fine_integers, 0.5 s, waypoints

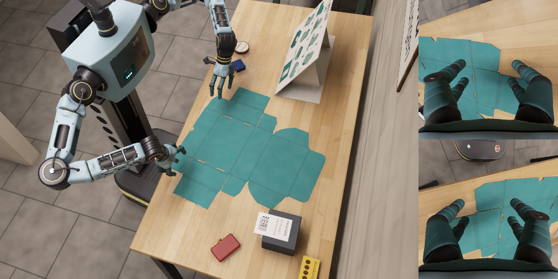R 360 -191 866, 0 34 -94, 0 94 34, 77, tips 19 -48 133, 19 45 133, -19 45 133, -19 -45 133. L 361 194 867, 0 -34 -94, -1 94 -34, 76, tips 19 47 131, 19 -45 131, -19 -45 132, -19 46 131. Base. Camera 931 -696 2119, -33 43 -84, 87 47 -10
35994,-19078,86551,-56,-30903,-5450,7661,1859,-4760,13250,1857,4521,13332,-1857,4524,13331,-1857,-4520,13333,36055,19405,86698,78,-30936,5371,7617,1856,4688,13126,1857,-4549,13150,-1857,-4547,13151,-1857,4556,13147,0,0,0

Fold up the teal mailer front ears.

35913,-19095,83891,-69,-30915,-5436,5431,1864,-4015,12389,1857,3923,12191,-1857,3926,12190,-1857,-3921,12191,36052,19458,84054,-30,-30932,5438,4454,1856,2973,12390,1857,-3027,12798,-1857,-3025,12799,-1857,2989,12801,-1,-1,1
